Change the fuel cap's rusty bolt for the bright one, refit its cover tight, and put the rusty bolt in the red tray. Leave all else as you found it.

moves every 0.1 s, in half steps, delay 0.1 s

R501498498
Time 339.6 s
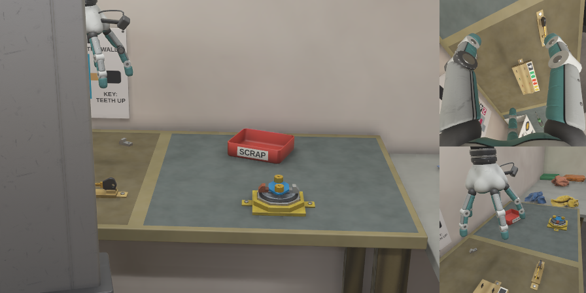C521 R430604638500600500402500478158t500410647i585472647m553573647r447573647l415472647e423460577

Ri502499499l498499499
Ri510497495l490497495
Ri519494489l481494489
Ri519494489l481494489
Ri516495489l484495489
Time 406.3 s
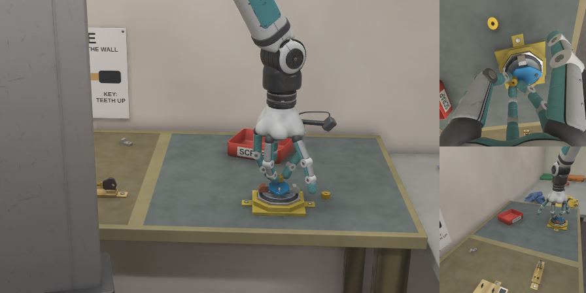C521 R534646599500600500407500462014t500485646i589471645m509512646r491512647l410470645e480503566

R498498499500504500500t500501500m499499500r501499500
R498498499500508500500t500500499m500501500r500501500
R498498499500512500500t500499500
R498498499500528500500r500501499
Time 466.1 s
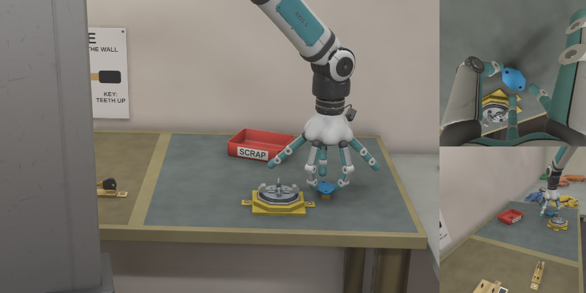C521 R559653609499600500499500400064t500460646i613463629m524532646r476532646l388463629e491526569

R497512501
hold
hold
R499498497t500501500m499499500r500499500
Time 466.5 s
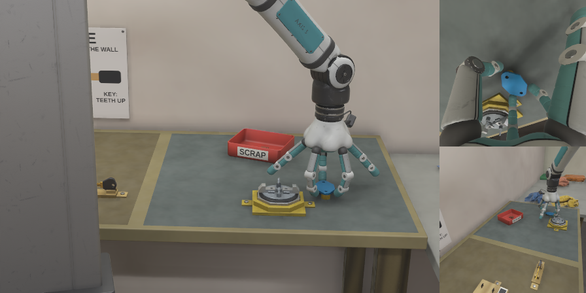C521 R559656609500600500499500400064t500460646i613463629m524532646r476532646l388463629e491528570

Rt500505500m498497500r502497500
hold
Rt500505500m498497500r503497500
Rt500505500m498497500r503497500
Rt500502500m498497500r503497500
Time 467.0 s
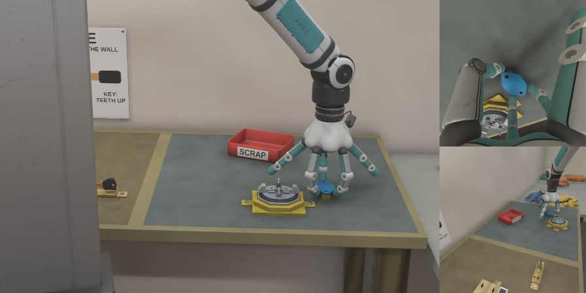C521 R559656609500600500499500400057t500464647i613463629m522530646r478530646l388463629e491529570

Rm499500500r500499500
Rt500504498i498501502m498497499r502497499l501501501
Rt500508497i494502505m496495498r503495498l504502504
Rt500509496m495494497r505494497l506502505
Rt500509497i494502505m495494497r505493497l506502505
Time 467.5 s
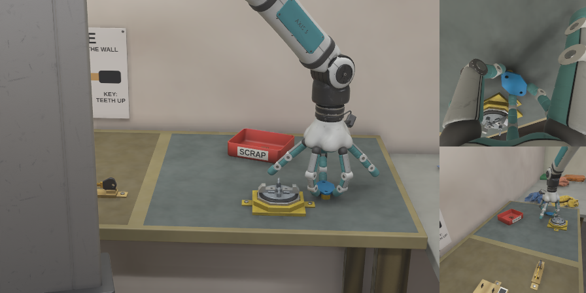C521 R559656609500600500499500400055t500466646i611464631m521529646r479529647l389464631e491529570

Ri494502505m495494498l506502505
Ri494502505l506502505
Ri494502504l506502505
Ri494502504r506494498l506502504
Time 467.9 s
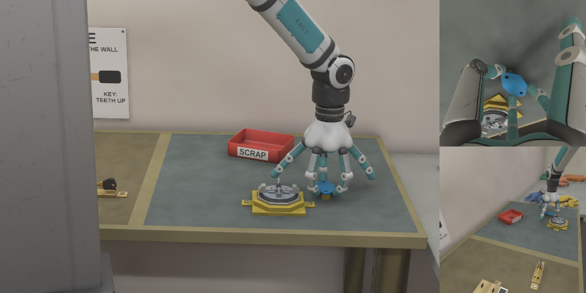C521 R559656609500600500499500400054t500467646i604466637m521529646r479529646l395466636e491529570

Ri494502504l503501502
R498492499i493502504
R498484499i493502504l503501502
R498464499
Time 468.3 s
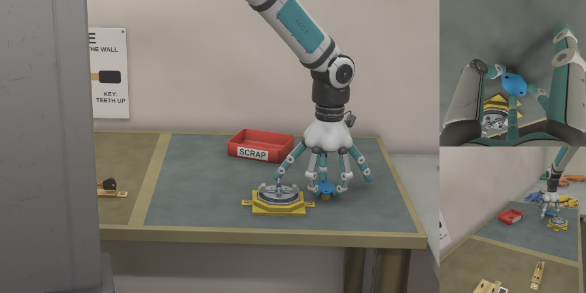C521 R559656609500600500499500400054t500467646i597469641m521529646r479529646l401468640e491528570

R497446497i495502502
R483432489
R464434481500502500500
R443456469
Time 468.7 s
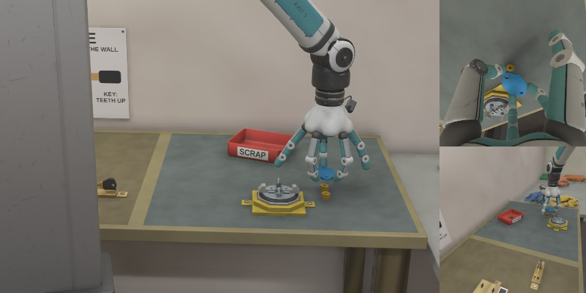C521 R558646608500600500499500400054t500467646i590471644m521529646r479529647l404469642e489519568

R428482459500502500500
R424496458500504500500
R429498460
R440502466499502502500
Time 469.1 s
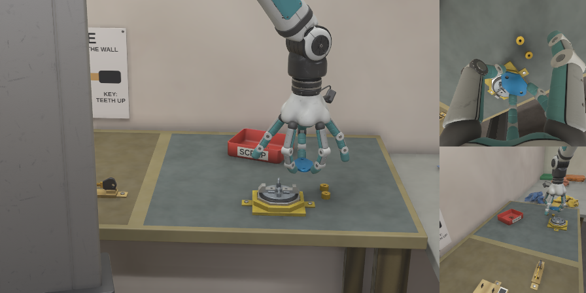C521 R544640601501600500497500400054t500467646i589471645m521529646r479529647l404469642e482505565

R452506474499502502500m494494497
R469512485
R488514493
R497510497
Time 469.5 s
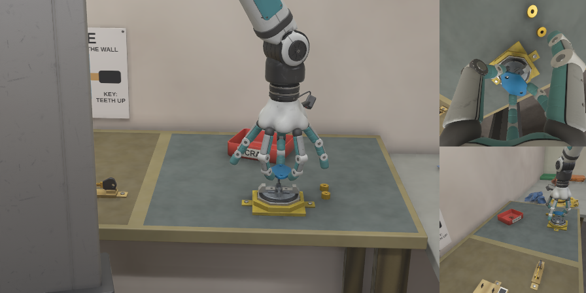C521 R534642595500600500495500400054t500467646i589471645m521529646r479529647l404469642e479499563

hold
hold
hold
R496504499
R496510501500502500500
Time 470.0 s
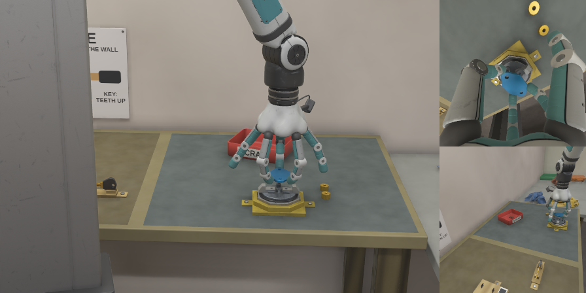C521 R534643595500600500495500400054t500467646i589471645m521529646r479529647l404469642e480500563

R497512501
R498510499
R498510499
R498508499
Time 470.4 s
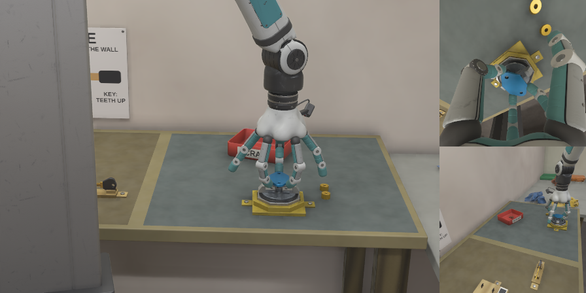C521 R534646595499600500494500400054t500467646i589471645m521529646r479529647l404469642e481502564

R500508500
R500508500
R498508499
R498506499t500507498m493495498r507493497
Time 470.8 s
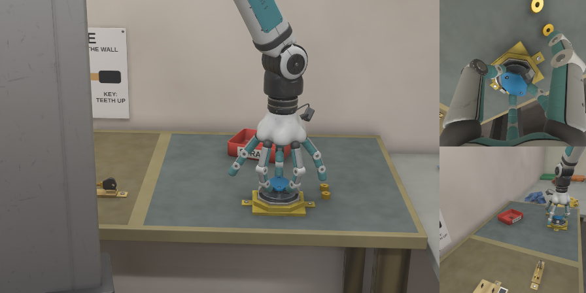C521 R534648595499600500494500400054t500467646i589471645m521529646r479529647l404469642e482504565

R498506499
R498504499
hold
hold
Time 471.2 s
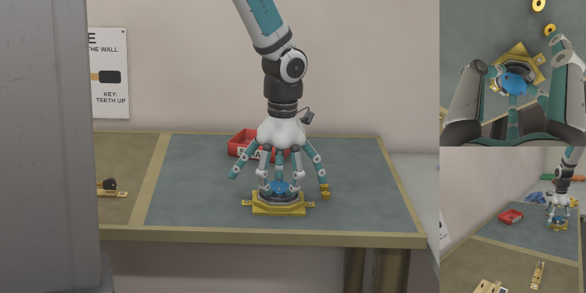C521 R534650595500600500494500400054t500467646i589471645m521529646r479529647l404469642e482505565

Rt500505498m495495498r505495498
Rt500502499m498498499r502498499
Rt500499500m500501500r500501500
Rm500501500r500501500
Rt500499500m500501500r500501500
Rt500499500m501501500r499501500
Rt500496500i502499499m502503500r498502500l499500499
Rt500497500r498503500
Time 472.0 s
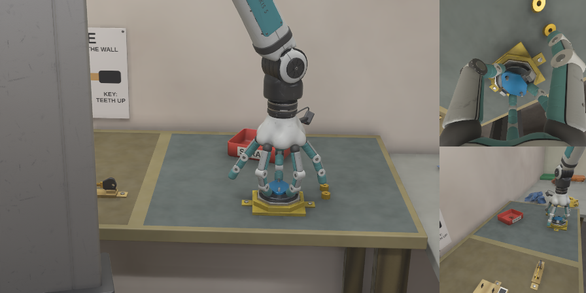C521 R534650595500600500494500400059t500465647i589471645m522531647r478531647l404469642e482505565

R499496497t500497500i506498497m501501500r499501500l495498497
R499492497i514496492l490496493
R498488499t500499500i516495490r501499500l489496492
R498482499i515495490l490497492
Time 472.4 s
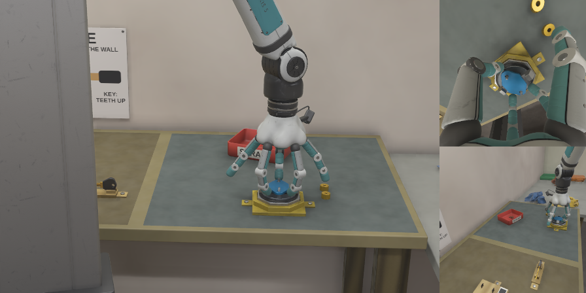C521 R534649595500600500494500400064t500461647i598468640m523533647r476533647l397466638e482504565

R498474499500498500500t500502500i512496491m499498500r501498500l492498492
R503462503501484498500t500505500m497495500r503496500
R512456509501464498500t500509500m495493500r505493500
R522470514500434500500t500511500m494491500r506491500
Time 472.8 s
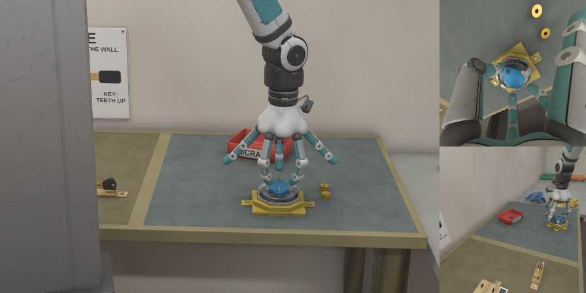C521 R534643596500600500503500400058t500464647i612464630m522530647r478530647l391465633e480501564

R532488522500408500500t500511500m493490500r507490500
R534500523499398502500t500501500m498498500r502498500
R534500523500396500500t500504498i500499500m497496498r503496498l497499497
R534498523500394500500t500502500i501499499m499498500r502498500l496498496
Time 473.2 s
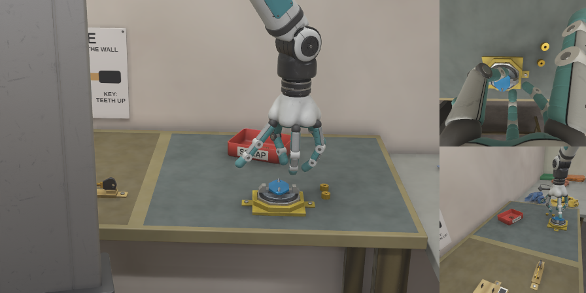C521 R541640600499600500564500424038t500473647i612464630m516522647r484522647l391465633e481503565

R534498525500394500500t500504500m497496500r503496500
R535498526501394498500t500503501i501500499
R536498524501394498500t500502499m499498499r501498499
R536498524500394500500t500506498i499501501m497496498r503496498l499500499
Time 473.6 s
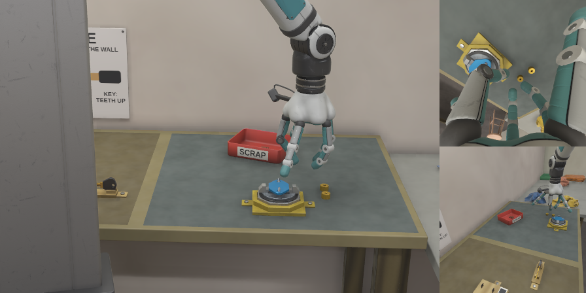C521 R549640606500600500600500493031t500477647i612463630m514519647r486519647l390464632e484509567

R534500523500396500500t500501500i500500499m499499500r501499500l497499497
R532506522502398501500t500503499i499501501m498497499r502497499l498500498
R530516522502408501500t500504498i494502505m497496498r503496498l501500500
R521536514501440498500t500498501i501500499m501501501r499501501l496499496
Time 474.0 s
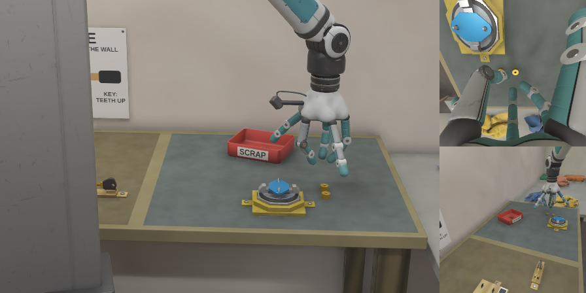C521 R557642611499600500577500564025t500480645i611464630m512517646r488517646l391465633e487516569

R507552505501472498500i502499498l496499496
R498546499m502503502l492498493
R499530497
R499514497l496499496
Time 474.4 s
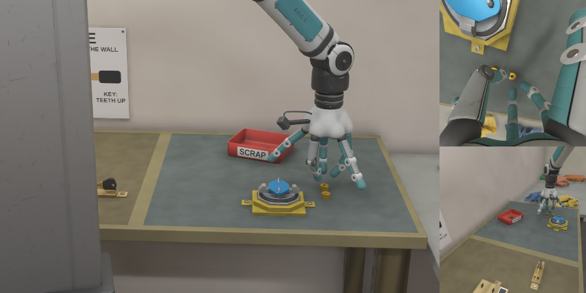C521 R559651613500600500562500578027t500478646i612464629m513517647r487518647l390465632e490525571

hold
hold
hold
R500508500
R501518498
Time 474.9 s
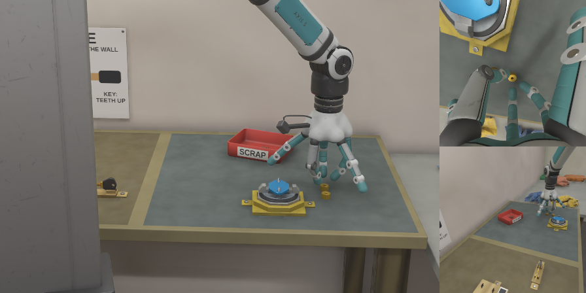C521 R559653612500600500563500578028t500478647i613463629m513518647r487518647l388464629e490527571

R501520498
R501516498
R500510500
R500502500
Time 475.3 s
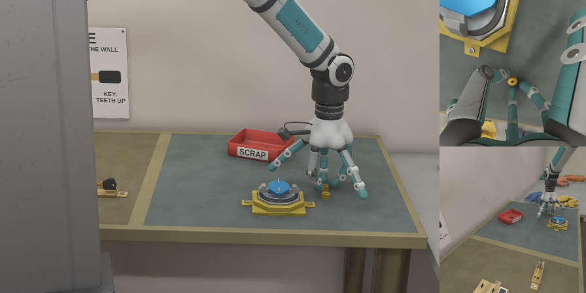C521 R559657612500600500563500578028t500478647i613463629m513518647r487518647l387464629e491530571

R498498499
Rt500502500m499499500r501498500
Rt500505500m497496500r503496500
Rr503495500
Rt500505500m497496500r504495500
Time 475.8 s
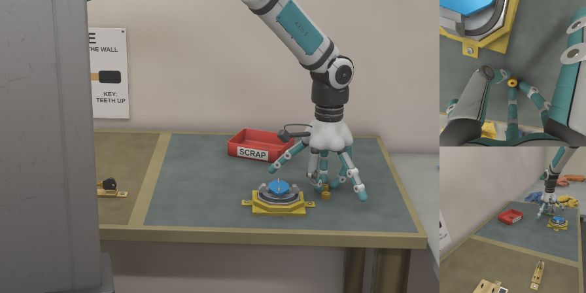C521 R560657613500600500563500578025t500480647i613463629m512517647r488517647l387464629e491531571

Rt500505500m497496500r504495500
Rt500505500m497496500r504495500
Rt500500499m497495500r501499499
Rt500503498i500500501m498497498r503496497
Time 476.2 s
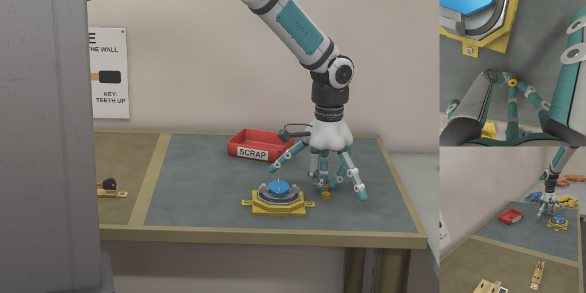C521 R560657613500600500563500578016t500484648i613463629m509513647r491513648l387464629e491531571

Rt500507496i497501503m497495496r504494496l503501503
Rt500511494i494502505m496495495r506493495l506502505
Ri492503507
Rt500510495i493502506l506502505
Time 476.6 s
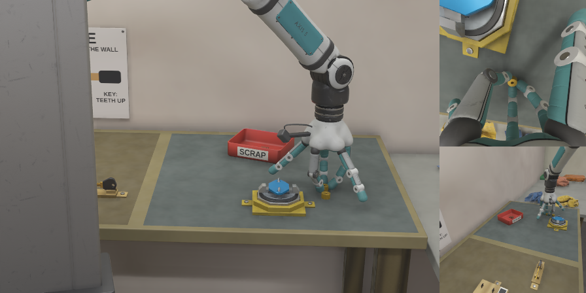C521 R560657613500600500563500578014t500484647i609464633m509512647r491512647l389464631e491531571

Ri496501503m495494496r504492495l506502505
Rt500509496i498501502l506502505
Ri498501501l506502504
Rl507502504
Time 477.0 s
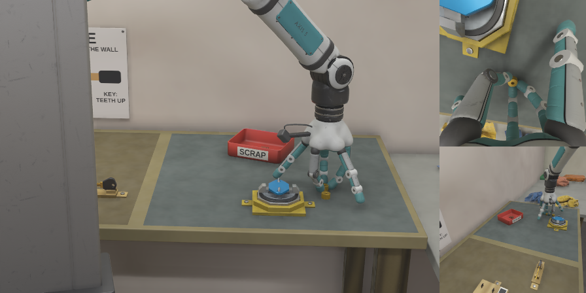C521 R560657613500600500563500578014t500485647i601467639m509512646r492512647l397467637e491531571

R499492497t500509495m496494496r505493496l507502504
R499482497l507502504
R498458499i503499498l507502504
R496436499500496500500
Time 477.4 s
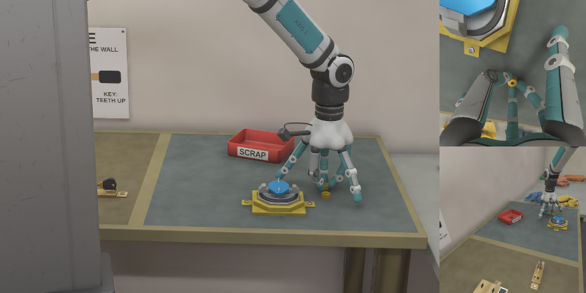C521 R560656612500600500563500578014t500485647i596469643m508512646r491512647l404469642e491530571

R488426493500472500500r505492495l505501502
R479432488500446500500
R471456485500420500500
R466484481498404499500
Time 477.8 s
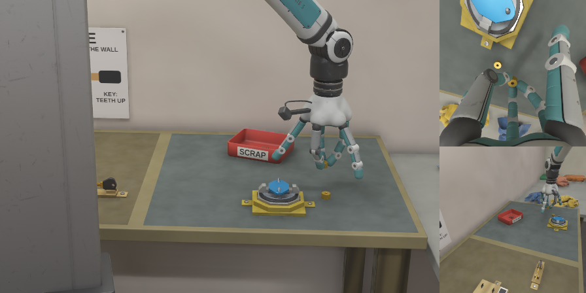C521 R557642611500600501546499589014t500485647i597469642m508512646r491512647l411471645e487518569

R464498481497398501500
R464500483499398502500
R463498480500396500500
R463498480500396500500
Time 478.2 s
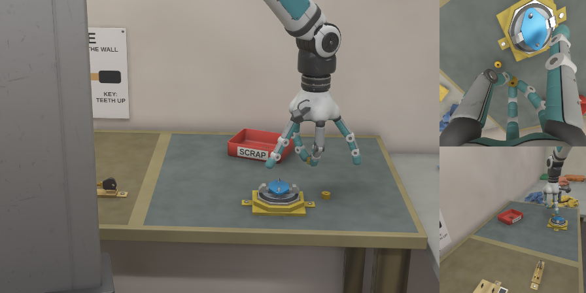C521 R550640608500600500474500597014t500485647i597469642m508512646r491512647l411471645e485511568

R464498481500398500500
R464498481500398500500
R464498481500396500500
R462498482500396500500
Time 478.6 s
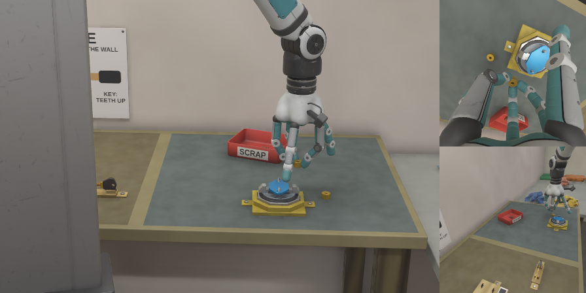C521 R543640604500600500414500551014t500485647i597469642m509512646r491512647l411471645e482505566

R466498483500406500500
R471498485500420500500
R477498487499438502500
R484498492499458502500
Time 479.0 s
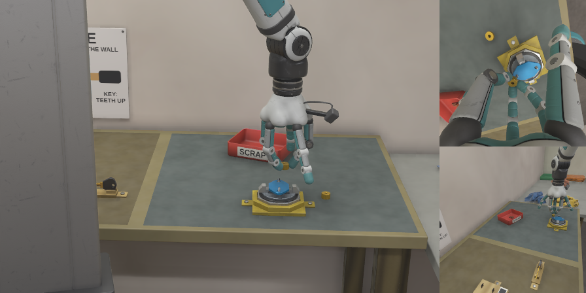C521 R536640600500600500401500484014t500485647i597469642m509512646r491512647l411471645e479501565

R491498495500476500500m497494497r504492496
hold
R498498499500498500500
hold
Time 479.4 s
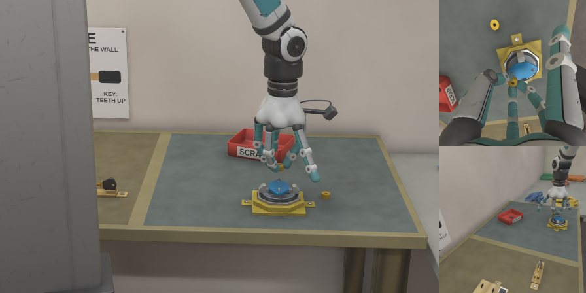C521 R534640599500600500407500463014t500485647i597469642m509512646r491512647l411471645e478499565

hold
R499504497
R499514497
R498518499
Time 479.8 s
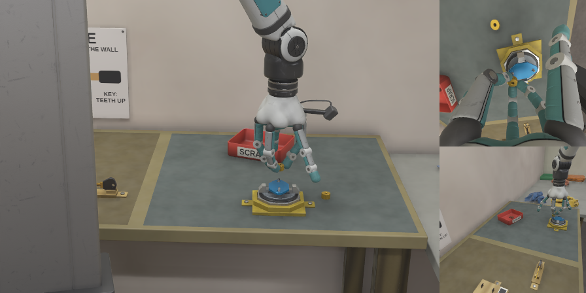C521 R534641599500600500407500463014t500485647i597469642m509512646r491512647l411471645e479500565

R498518499
R498514499
R498510499
R500504500501498498500
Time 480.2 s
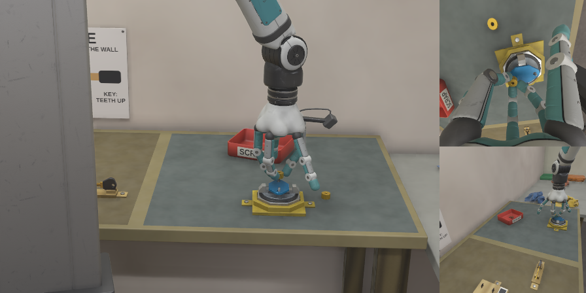C521 R534645599499600500407499463014t500485647i597469642m509512646r491512647l411471645e480503566

R498504499
hold
hold
hold
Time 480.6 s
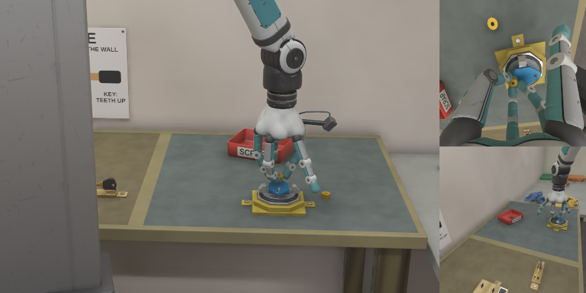C521 R534646599500600500407500462014t500485647i597469642m509512647r491512647l411471645e480503566

R498500499500532500500
R498500499500564500500
R499498497500586500500
R499498497500598500500
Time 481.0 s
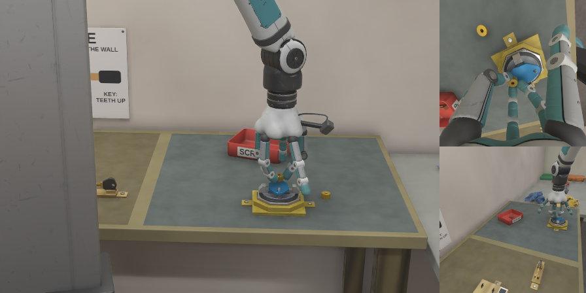C521 R534646599500600500400500492014t500485647i597469642m509512647r492512647l411471645e480503566

R498500499500602500500
R498500499500604500500
R498498499500604500500
R498500499500604500500
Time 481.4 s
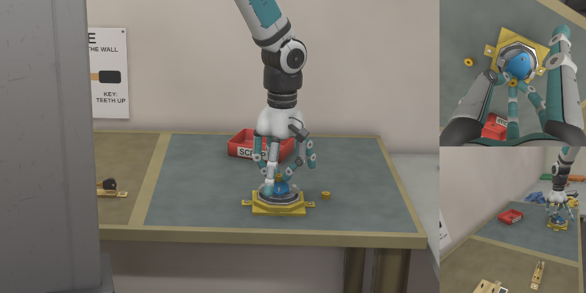C521 R534646599500600500423500564014t500485647i597469642m509512647r492512647l411471645e480503566

R498500499500604500500
R498498499500604500500m495495496r503491495
R498500499500604500500
R498500499500604500500
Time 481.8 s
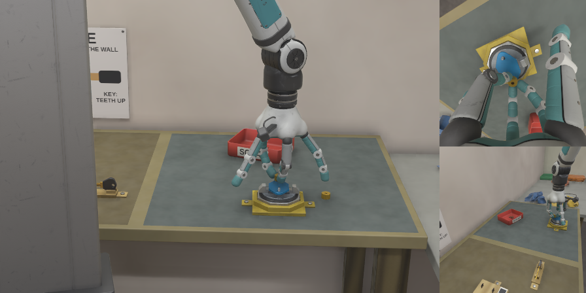C521 R534646599500600500490500599014t500485647i597469642m509512646r491512647l411471645e480503566

R499498497500606500500
R499498497500606500500
R498500499500604500500
R498500499500604500500
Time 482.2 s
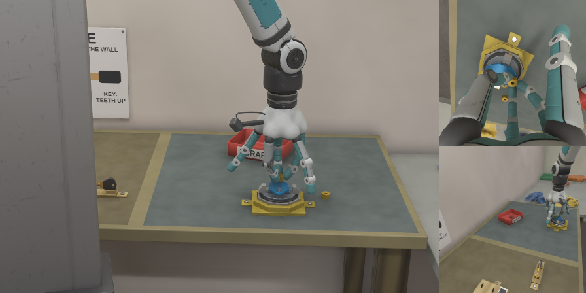C521 R534646599500600500563500578014t500485647i597469642m508512646r491511647l411471645e480503566

R498498499500604500500
R498498499500604500500
R498500499500604500500
R498500499500604500500m497495498r505492496
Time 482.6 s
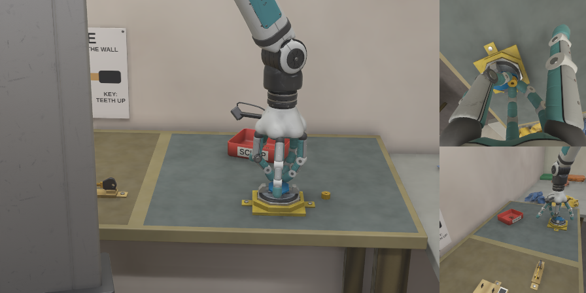C521 R534646599500600500599500511014t500485647i597469642m508512646r491511647l411471645e481503566

R498498499500604500500
R498500499500604500500
R498500499501604498500
R498500499501604498500
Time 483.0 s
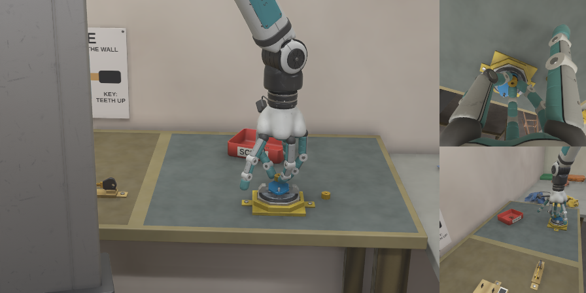C521 R534646599500600500578500438014t500485646i597469642m509512647r491512647l411471645e481504566

R498500499500604500500
R498500499500604500500
R498500499500604500500
R498500499500604500500
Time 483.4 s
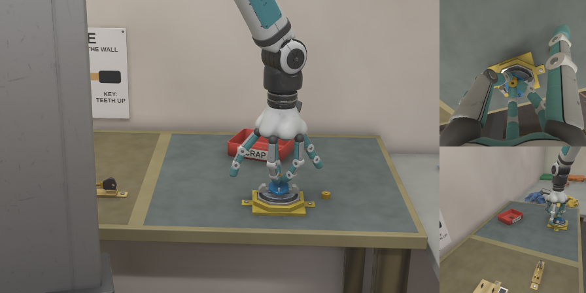C521 R534647599500600500512500401014t500485646i597469642m509512647r491512647l411471645e481504566

R498500499500606500500
R498500499501600498500
R498500499501586498500
R498500499500562500500
